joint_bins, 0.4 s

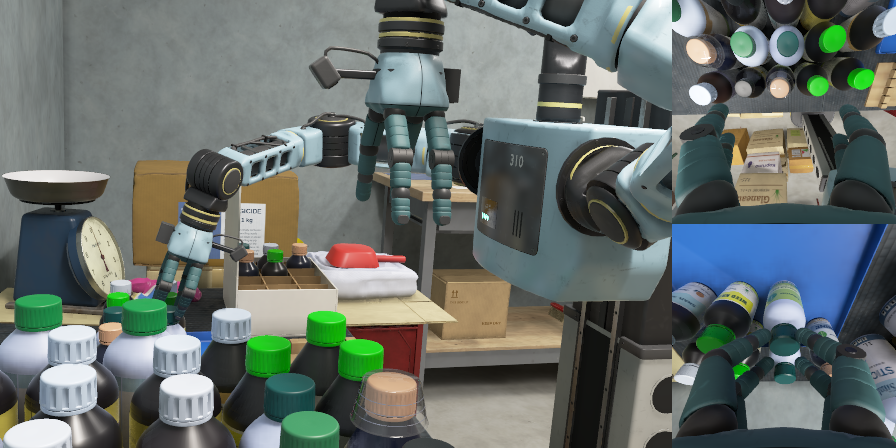R joints 94 40 -102 88 80 -68 -41, 592 -190 889, 31 1 -95, -3 100 0, 25, tips 18 -21 131, 19 20 131, -19 20 131, -19 -20 131. L joints 144 66 -111 111 -59 110 -44, 372 289 1137, 0 0 -100, 0 -100 0, 112, tips 19 66 131, 19 -66 131, -19 -66 131, -19 66 131. Torso joints 650. Base. Camera 570 913 1226, -21 -96 -18, -98 21 6

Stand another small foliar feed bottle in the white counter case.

123 127 127 126 125 132 128 38 128 131 128 128 126 128 128 124 128 128 133 128 128 128 128 128 128 128 128 255 128 128 128 128 128 128 128 128 128 128 128 128 128 128 128 128
